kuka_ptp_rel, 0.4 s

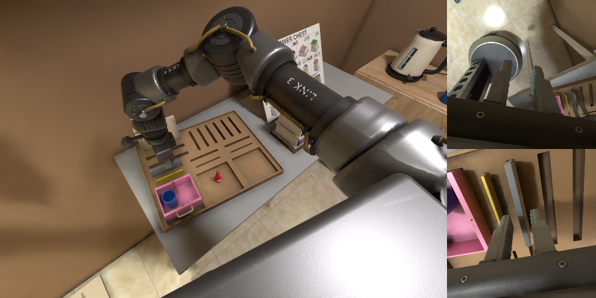R joints 96 -4 -121 76 -60 13 78, 547 -17 70, 0 1 -100, 100 6 0, 24. L joints 151 52 -134 125 -77 32 -147, 399 385 347, 0 0 -100, 87 -50 0, 26. Torso joints 823. Base. Camera 118 -31 641, 55 -26 -79, -42 -91 0

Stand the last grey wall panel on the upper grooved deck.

R: PTP_REL {A1 -2.00, A2 -0.42, A3 -0.72, A4 -1.51, A5 0.78, A6 -1.07, A7 -0.75}
L: PTP_REL {A1 0.09, A2 0.07, A3 0.02, A4 0.15, A5 -0.02, A6 0.01, A7 0.09}
